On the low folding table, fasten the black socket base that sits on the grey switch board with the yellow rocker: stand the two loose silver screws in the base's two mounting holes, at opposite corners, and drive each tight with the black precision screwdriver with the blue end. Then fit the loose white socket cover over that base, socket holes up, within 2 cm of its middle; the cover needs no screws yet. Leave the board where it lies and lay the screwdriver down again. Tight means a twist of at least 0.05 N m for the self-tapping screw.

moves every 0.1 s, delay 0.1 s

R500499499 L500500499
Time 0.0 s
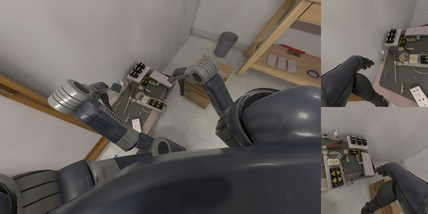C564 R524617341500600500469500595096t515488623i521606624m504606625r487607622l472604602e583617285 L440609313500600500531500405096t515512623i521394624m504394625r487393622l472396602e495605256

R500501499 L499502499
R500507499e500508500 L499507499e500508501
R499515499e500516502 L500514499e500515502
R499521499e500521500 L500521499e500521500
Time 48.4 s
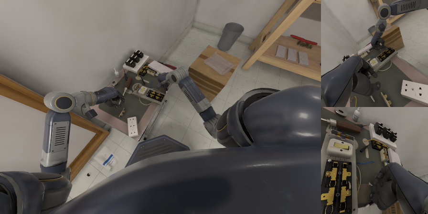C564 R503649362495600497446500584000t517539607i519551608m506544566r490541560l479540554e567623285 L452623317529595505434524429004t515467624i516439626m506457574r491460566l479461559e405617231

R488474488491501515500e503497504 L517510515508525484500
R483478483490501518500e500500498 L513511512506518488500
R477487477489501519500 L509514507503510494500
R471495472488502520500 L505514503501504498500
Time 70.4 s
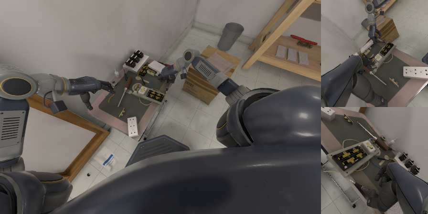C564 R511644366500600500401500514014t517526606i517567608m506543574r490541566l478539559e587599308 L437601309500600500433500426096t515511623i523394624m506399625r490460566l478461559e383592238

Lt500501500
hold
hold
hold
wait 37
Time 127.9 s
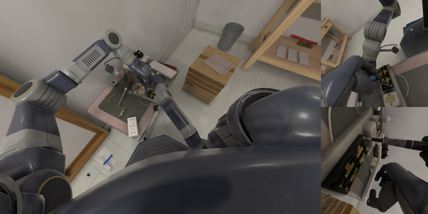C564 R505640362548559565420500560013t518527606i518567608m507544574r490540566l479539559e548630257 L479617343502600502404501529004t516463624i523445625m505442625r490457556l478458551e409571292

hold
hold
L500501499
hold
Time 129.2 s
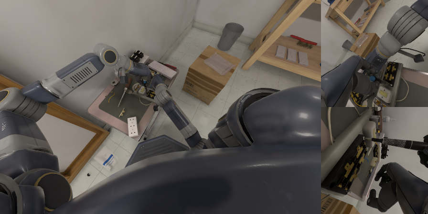C564 R505640362548559565420500560013t518527606i518567608m507544574r490540566l479539559e549630257 L480617342499600502415501448004t512463624i523446625m506441625r490457556l478458551e395568282

L501499500500461500500
L501499500500460500500
L501500501500459500500
L501500501500455500500e528501522
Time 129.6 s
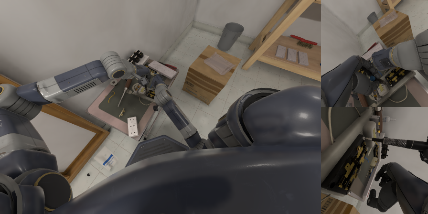C564 R505640362548559565420500560013t518527606i518567608m507544574r490540566l479539559e548630257 L480617343498600501458501409004t513463624i523446624m506441625r490457556l478458551e399567286

L501499501500449501500
L501499501500446501500t503485495i499505499m500511496e547502529
L500500501500445501500
L500500501500445501500e551505521
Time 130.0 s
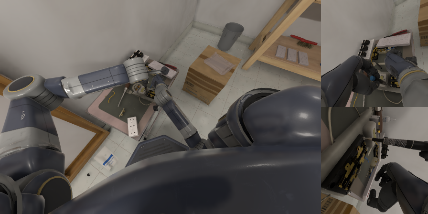C564 R505640362548559565420500560013t518527606i518567608m507544574r490540566l479539559e548630257 L480617343498600500533501406005t513463624i523446625m506441626r490457556l478458551e417568297

L500500499499446501500e550489519
L500499499499460501500e535482513
L500499499499482501500
L499500499499495500500
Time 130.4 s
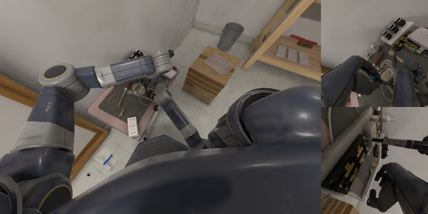C564 R505640362548559565420500560013t518527606i518567608m507544574r490540566l479539559e547630257 L480616344498600499584501446005t514463624i523446625m506441626r490457556l478458551e431564302

hold
hold
L501500499e499497500
L501502499500501500500e501494501
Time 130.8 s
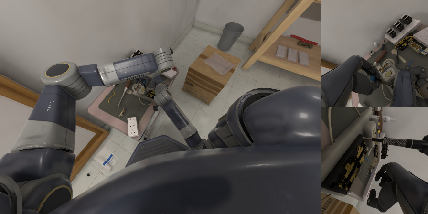C564 R505640362548559565420500560013t518527606i518567608m507544574r490540566l479539559e548630257 L480617344498600498585501447005t514463624i523446625m506441626r490457556l478458551e432564303

L500502499500515500500t503487495i499504498m500509495e489486499
L500502498500536500500t503489496i499503498m500508496
L499502498500550500500t502487495i499504498e454490486
L500502497499554499500t501486495i498506498m500508497
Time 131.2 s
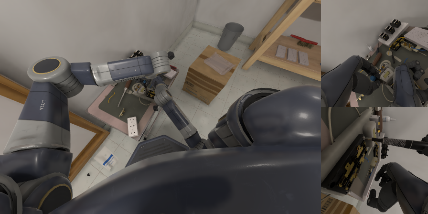C564 R505640362548559565420500560013t518527606i518567608m507544574r490540566l479539559e548630257 L480617344497600500561501421005t516463624i524445625m506442625r490457556l478458551e420559300

L500502497499554499500t499485495i498507498
L500502497500555500500m500508497e452499472
L500502496500552500500i498508497
L499502497500545499500e470498477
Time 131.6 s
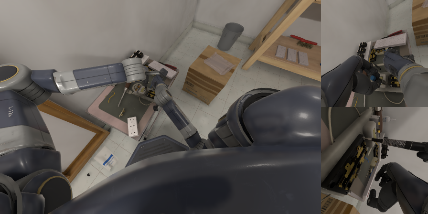C564 R505640362548559565420500560013t518527606i518567608m507544574r490540566l479539559e548630257 L480617343497600501484501401005t517463624i524444625m506442625r490457556l478458551e401557289

L499502498500541499500
L498502499500539499500
L498502499500537499500
L498502499500535500500t497485494
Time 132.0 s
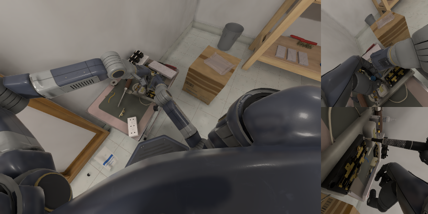C564 R505640362548559565420500560013t518527606i518567608m507544574r490540566l479539559e548630257 L480617343499600502430501428005t517463624i523445625m506443625r490457556l478458551e395558284

L499502499500536500500
L500501500500538499500e512535505
L499501500500541499500e520536510
L498502499499546500500
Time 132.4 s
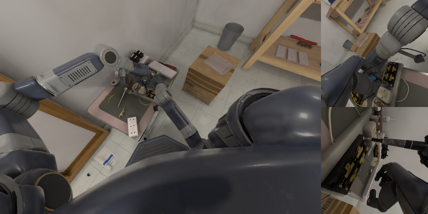C564 R505640362548559565420500560013t518527606i518567608m507544574r490540566l479539559e548630257 L480617343501600503403501475005t517463624i523445625m506442625r490457556l478458551e399570285

L499502498499548500500
L500501499500532500500
L500501499500512500500
hold
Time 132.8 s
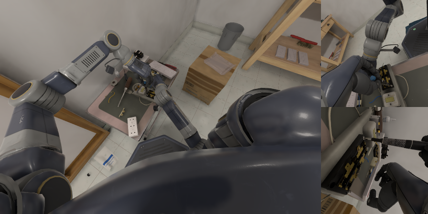C564 R505640362548559565420500560013t518527606i518567608m507544574r490540566l479539559e548630257 L479617343502600502404501528005t517463624i523445625m506442625r490457556l478458551e408572292

Lt496485495
hold
L500500499
L500499499500497500500
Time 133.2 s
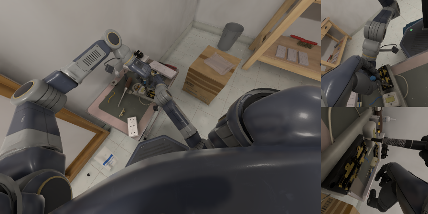C564 R505640362548559565420500560013t518527606i518567608m507544574r490540566l479539559e548630257 L479617342502600502404502529005t516463624i523445625m506442625r490457556l478458551e409571292

L500499500500478501500e482499488
L501499499500458501500i499506498
L501499498500453500500e470495478
L502499499501457499500t502485495i499504499
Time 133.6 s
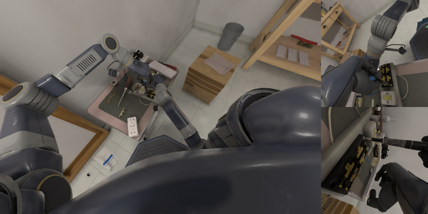C564 R505639362548559565420500560013t518527606i518567608m507544574r490540566l479539559e548630257 L480617342500600502401500488005t512463624i523447625m506441626r490457556l478458551e399570285

L501499500501460500500
L501499500500461500500t503485494m499511495
L502499499500462500500e499490501
L502500499500462500500
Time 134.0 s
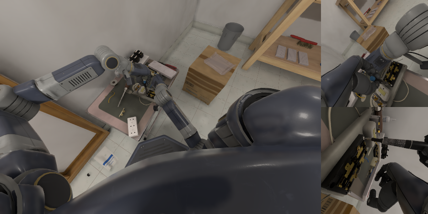C564 R505640362548559565420500560013t518527606i518567608m507544574r490540566l479539559e548629257 L480617343499600502425500433005t513463624i523446625m506441626r490457556l478458551e395565283

L501500500500460500500
L501499501500458500500
L501499501500454500500e529500523
L501499502500449500500t503485495i499504498
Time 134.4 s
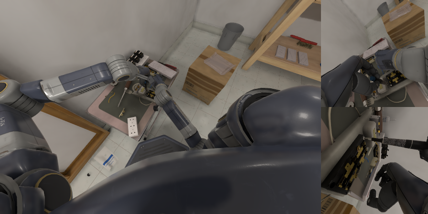C564 R505640362548559565420500560013t518527606i518567608m507544574r490540566l479539559e548630257 L480617343498600501478500403005t513463624i523446625m506441625r490457556l478458551e403565289

L500499502500446501500e547503528
L500500501500445501500
L500500500500445501500e553504521
L500501499499447501500e548492517
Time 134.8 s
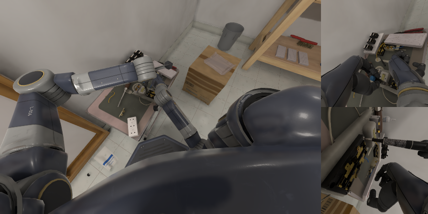C564 R505640362548559565420500560013t518527606i518567608m507544574r490540566l479539559e548630257 L480617344499600500555501417005t514463624i523446625m506441625r490457556l478458551e423567300

L500499499499464501500e533487511
Re501500501 L500498499499486501500
Lt503486495m500509496
Lt502489497i499503499m500508497
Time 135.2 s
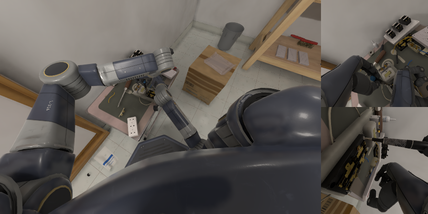C564 R505639362548559565420500560013t518527606i518567608m507544574r490540566l479539559e548630257 L480617344498600499585501447005t514463624i523446625m506442625r490457556l478458551e432563303

L500500499500500500500
L500501499
L500502499500501500500e498495500
L500502499500518500500e485485498
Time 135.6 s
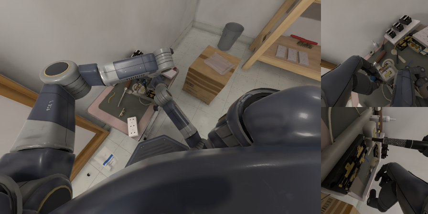C564 R505640362548559565420500560013t518527606i518567608m507544574r490540566l479539559e548630257 L480617344498600499585501447005t515463624i523445625m506442625r490457556l478458551e432563303

L501502499500540500500t502488495i499505498m500508496
L500502497499552500500t501486495m500509496
L500502497499554499500t500485494i499507497
L500501497500555499500e448497474
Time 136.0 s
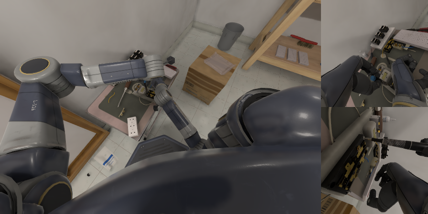C564 R505639362548559565420500560013t518527606i518567608m507544574r490540566l479539559e548630257 L480617344497600500540501408005t517463624i524444625m506443625r490457556l478458551e414558297

L500502497500555500500t498485494
L499501497500549500500t498485495e462496474
L499502497500543499500
L499502498500540499500
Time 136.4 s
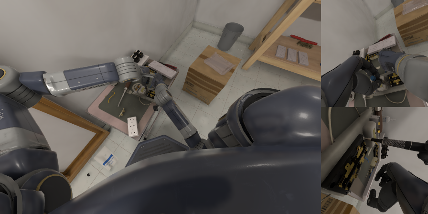C564 R505639362548559565420500560013t518527606i518567608m507544574r490540566l479539559e548630257 L480617343497600501465500406005t517463624i524445625m506443625r490457556l478458551e398556287

L498502499500538499500
L498502499500536499500
L499501499500535500500
L499501500500536500500t497485495
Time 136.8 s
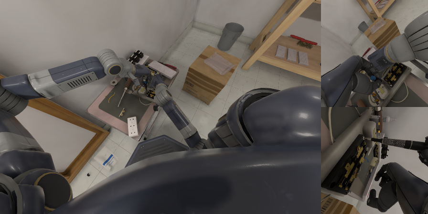C564 R505640362548559565420500560013t518527606i518567608m507544574r490540566l479539559e548630257 L480617343499600503421501439005t517463624i524445625m506443625r490457556l478458551e395560283

L499501500500538499500e512534505
L499501499499541499500e521534511
L499502499499547500500
L499502499500547500500
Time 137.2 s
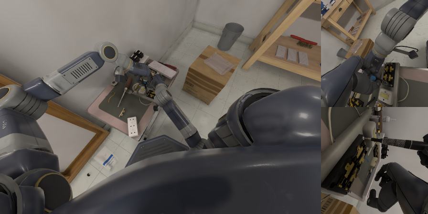C564 R505640362548559565420500560013t518527606i518567608m507544574r490540566l479539559e548630257 L479617343501600502400501494005t517463624i524445625m506442625r490457556l478458551e403571288

L500501499500530500500
Lt496485494
hold
hold
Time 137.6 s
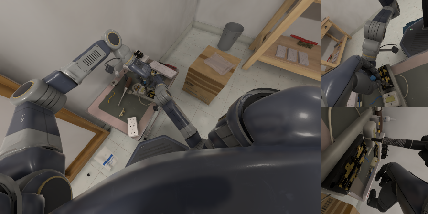C564 R505640362548559565420500560013t518527606i518567608m507544574r490540566l479539559e548630257 L479617342502600502404501529005t517463624i524445625m506442625r490457556l478458551e409571292

hold
hold
L500500499
L500499499500497500500e497497499
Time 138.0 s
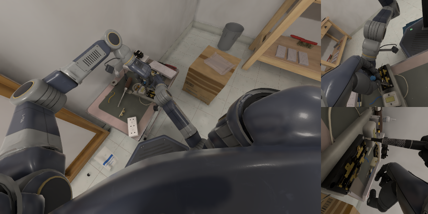C564 R505640362548559565420500560013t518527606i518567608m507544574r490540566l479539559e548630257 L479617342502600502404501529005t516463624i524445625m506442625r490457556l478458551e409571292

L500499499500478500500e482500488
L500499500500458500500
L501499499500453500500e471496478
L502499499500457500500t500485495i498504499
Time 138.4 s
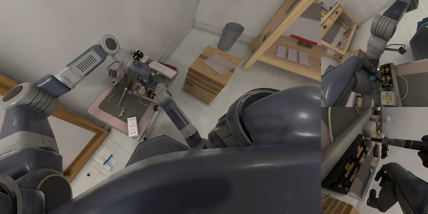C564 R505640362548559565420500560013t518527606i518567608m507544574r490540566l479539559e549630257 L479617342500600502401501488004t513463624i524446624m506441625r490457556l478458551e399570285

L502499499501460500500
L501499499501461499500
L501499499500462500500t502484494
L501500499499462500500
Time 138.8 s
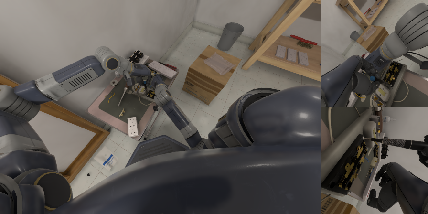C564 R505640362548559565420500560013t518527606i518567608m507544574r490540566l479539559e549630257 L480617342499600502426501433005t513463624i523446625m506441625r490457556l478458551e395564283

L502500500500460500500
L502499501501458500500
L501499501500454500500
L501499501500449500500t503485494e539504527
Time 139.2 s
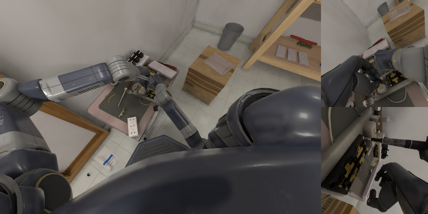C564 R505640362548559565420500560013t518527606i518567608m507544574r490540566l479539559e549630257 L480617343498600501478501403005t513463624i523446625m506441625r490457556l478458551e403565289

L501500501500446501500
L500500501500445501500e551507525
L500500500499445501500e551506520
L500500499499447501500e549493517
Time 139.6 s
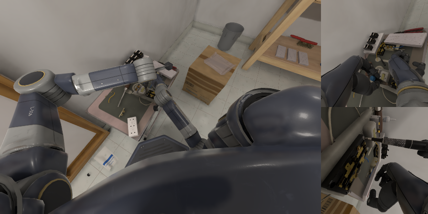C564 R505640362548559565420500560013t518527606i518567608m507544574r490540566l479539559e548630257 L480617343498600500555501417005t513463624i523446625m506441625r490457556l478458551e423567300

L500500499499464501500e533487511
L500499499
L500499498499497500500t503486495
Lt503489497i500503499m500508496
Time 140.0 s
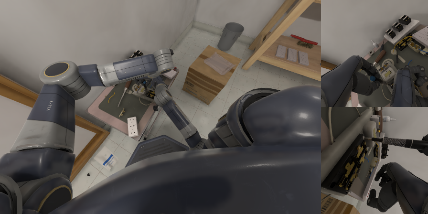C564 R505640362548559565420500560013t518527606i518567608m507544574r490540566l479539559e548630257 L480617343498600499584501447005t514463624i523446625m506441625r490457556l478458551e432564303

hold
L500501499
L500502500500502500500e500493501
L500501500500519500500e485484498
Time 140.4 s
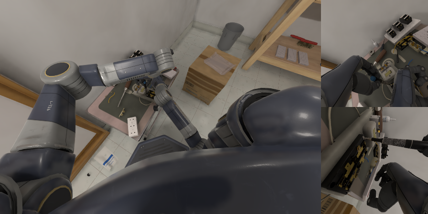C564 R505640362548559565420500560013t518527606i518567608m507544574r490540566l479539559e548630257 L480617343498600498585501447005t515464624i524446625m507442625r490457556l478458551e432563303

L500501499500540499500t502487496m499508497e466484492
L499502497500551499500t502485495i498505498m499509496
L500502497500554500500t501484494
L500501497500555500500t499484494i498507497
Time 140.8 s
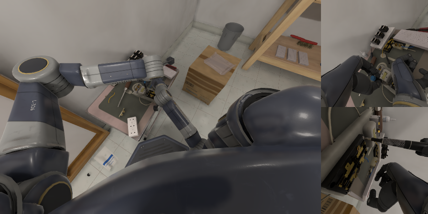C564 R505640362548559565420500560013t518527606i518567608m507544574r490540566l479539559e548630257 L480617343497600500540501408005t518463624i524445625m506443625r490457556l478458551e414558297

L500501497500554500500e453498472
L499501497500549499500t498485494
L499502498499543499500e471498478
L499502498499540499500
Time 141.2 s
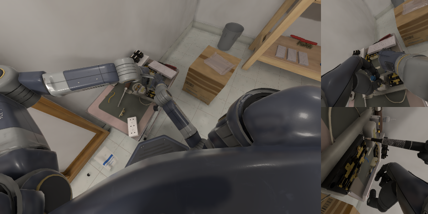C564 R505640362548559565420500560013t518527606i518567608m507544574r490540566l479539559e548630257 L480617343498600501465500406005t518463624i524444625m506443625r490457556l478458551e398556287

L498501499500537500500
L498501500500536499500t497484495
L499501500500535499500
L499501500500536499500
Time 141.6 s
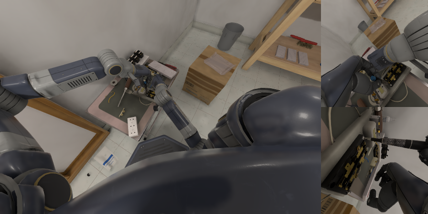C564 R505640362548559565420500560013t518527606i518567608m507544574r490540566l479539559e548630257 L480617342499600502421500439005t518463624i524444625m506443625r490457556l478458551e395560283

L500501500500539499500t496485494m500508497e512534505
L500501500500541500500e521531512
L499502499500546500500
L499501499499547500500
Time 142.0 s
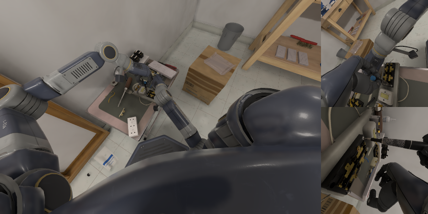C564 R505640362548559565420500560013t518527606i518567608m507544574r490540566l479539559e548630257 L479617343500600503400501494005t517463624i524444625m506442625r490457556l478458551e403571288

L500501499499530500500
hold
hold
hold
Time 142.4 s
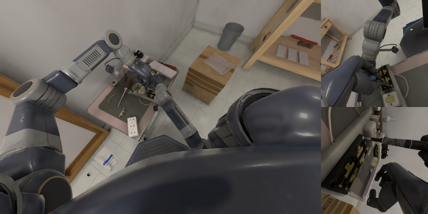C564 R505640362548559565420500560013t518527606i518567608m507544574r490540566l479539559e548630257 L479617342502600502404501529005t517463624i524444625m506442625r490457556l478458551e409571292

L500500499t495485494m500508497
L500499499500497500500
L500499500500478500500e482500488
L501499500500458500500t497487496i499505499m499507497
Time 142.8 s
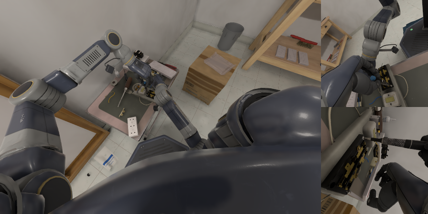C564 R505640362548559565420500560013t518527606i518567608m507544574r490540566l479539559e548630257 L479617342501600502403501523005t514463624i523445625m507442626r490457556l478458551e405571290

L501499499500453500500t500486495i499503499m499508496e471496478
L501499499500457500500t502484494i499503499m499510495
L501499499500460500500m500511495
L502499499501461500500
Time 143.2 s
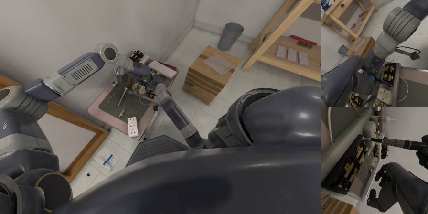C564 R505640362548559565420500560013t518527606i518567608m507544574r490540566l479539559e548630257 L480618343499600502409500458005t512463624i523446625m506441625r490457556l478458551e396567283

L501499499500462500500
L501500500500462500500t503485495m499510496
L501500500500460500500
L502499501500458500500
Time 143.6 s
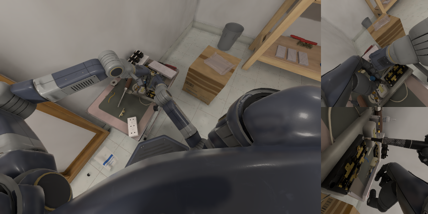C564 R505640362548559565420500560013t518527606i518567608m507544574r490540566l479539559e548630257 L480618343498600502447500415005t512463624i523446625m507441626r490457556l478458551e397563285

L501499501500454500500t504484494m499511495
L501500501500449500500e540505527
L501500501500446501500
L500499501500445501500e553504526
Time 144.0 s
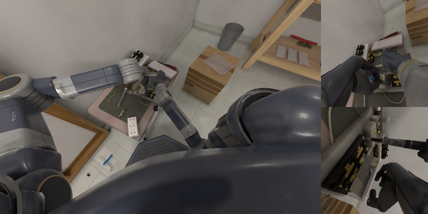C564 R505640362548559565420500560013t518527606i518567608m507544574r490540566l479539559e548630257 L480617343499600501517501401005t514463624i523446625m507441625r490457556l478458551e412566295

L499499500499445501500
L499500500499447501500i499505498e549494517
L500501498499464501500e533487511
L500499498500485501500
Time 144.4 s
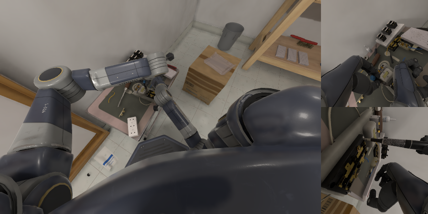C564 R505640362548559565420500560013t518527606i518567608m507544574r490540566l479539559e548630257 L480617344498600499581501442005t514463624i524445625m507441625r490457556l478458551e431564302

Lt502487495
Lt502490497i499503499m499509496
hold
L501499500
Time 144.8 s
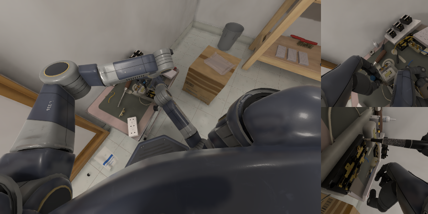C564 R505640362548559565420500560013t518527606i518567608m507544574r490540566l479539559e548630257 L480617344498600499585501447005t515463624i524445625m506441625r490457556l478458551e431564303

L500498500e500491501
L500496499e499487501
L500495499e500489501
L500496499501500501500e502492501
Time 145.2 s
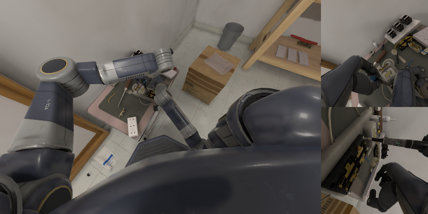C564 R505640362548559565420500560013t518527606i518567608m507544574r490540566l479539559e548630257 L480616344498600499585501447005t516464624i524445625m506442625r490457556l478458551e432560303

L500497499501500502500e503493501
Le503494501
hold
hold
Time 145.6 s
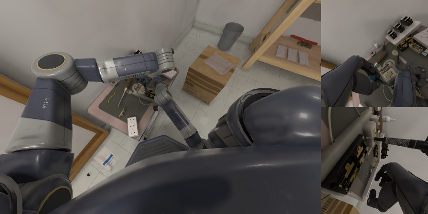C564 R505640362548559565420500560013t518527606i518567608m507544574r490540566l479539559e548630257 L480616344496600500585503447005t516464624i524445625m506442625r490457556l478458551e432557303

L500500499501500500500
L500501498502500500500e499495500
L499501498502500500500e499492500
L499500499e499493500
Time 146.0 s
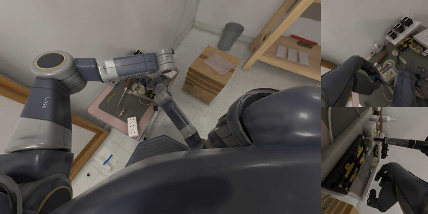C564 R505640362548559565420500560013t518527606i518567608m507544574r490540566l479539559e548630257 L480616343496600501585504447005t516464624i524445625m506442625r490457556l478458551e432555303

Le500496500
hold
hold
hold
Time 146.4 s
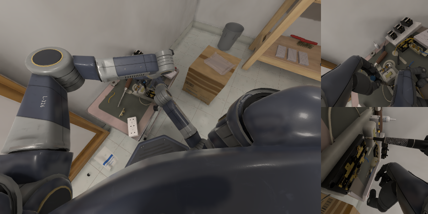C564 R505640362548559565420500560013t518527606i518567608m507544574r490540566l479539559e548630257 L480616343496600502585504447005t516464624i524445625m506442625r490457556l478458551e432554303

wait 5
L501499500e501493500
Le502490500
hold
L500500499
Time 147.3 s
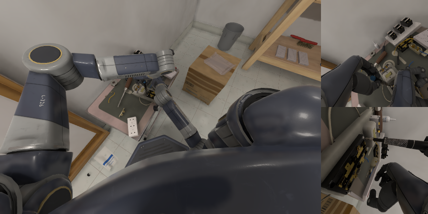C564 R505640362548559565420500560013t518527606i518567608m507544574r490540566l479539559e548630257 L480616343496600502585505447005t516464624i524445625m506442625r490457556l478458551e433552303

L500502499e501497500
L500503500e501497500
L500502500e500501500
Lt500489496i499504498m500507497
